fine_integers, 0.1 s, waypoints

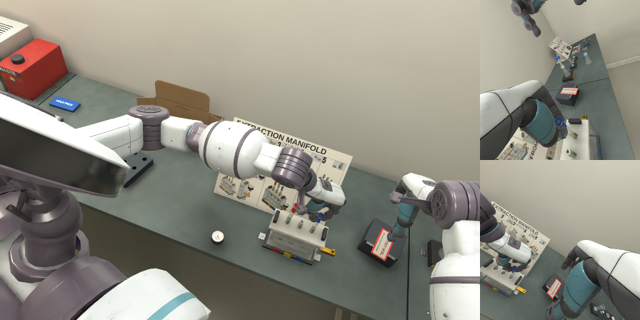R 636 -404 417, 0 0 -100, 95 31 0, 59, tips 22 3 153, 21 113 155, 9 54 93. L 649 -256 230, 5 -6 -100, -75 66 -8, 2, tips 22 -41 153, 24 -70 155, 9 -56 79. Camera 39 -313 1063, 56 33 -76, 61 -78 11
63590,-40372,41651,18483,25399,-74,5945,2156,347,15325,2126,11266,15473,863,5400,9262,64940,-25594,22974,-12792,28454,-1210,169,2184,-4087,15268,2433,-7019,15486,877,-5572,7898

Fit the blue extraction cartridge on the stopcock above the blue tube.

63599,-40331,41671,18517,25430,-104,6016,2167,229,15320,2124,11260,15472,864,5440,9241,64951,-25596,22914,-12794,28454,-1210,1128,2176,-3259,15280,2325,-7971,15453,877,-5626,8153
